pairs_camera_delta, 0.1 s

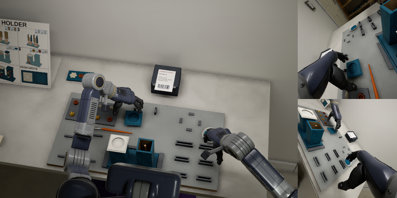R 231 184 1618, 1 58 81, -34 -76 55, 83, tips 15 -2 124, 24 95 126, 7 96 125, -10 40 66, -22 39 59. L -88 51 1855, 2 58 81, -98 16 -9, 86, tips 15 4 124, 24 -97 126, 6 -97 125, -10 -41 66, -22 -39 60. Base. Camera 1621, -2 -58 -81

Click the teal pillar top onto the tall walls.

R: position x=+0 y=+0 z=+0 rotation rx=-0.1 ry=+0.2 rz=+0.0 grip=+1 thumb thumb_x=+0 thumb_y=+0 thumb_z=+0 index index_x=+0 index_y=+1 index_z=+0 middle middle_x=+0 middle_y=+0 middle_z=+0 little little_x=+0 little_y=+0 little_z=+0 | L: position x=+15 y=+0 z=+3 rotation rx=+0.1 ry=+4.9 rz=+6.9 grip=-1 thumb thumb_x=+0 thumb_y=+0 thumb_z=+0 index index_x=+0 index_y=+0 index_z=+0 middle middle_x=+0 middle_y=+0 middle_z=+0 ring ring_x=+0 ring_y=+0 ring_z=+0 little little_x=+0 little_y=+0 little_z=+0 | base forward=+0 left=+0 turn_left=+0.0
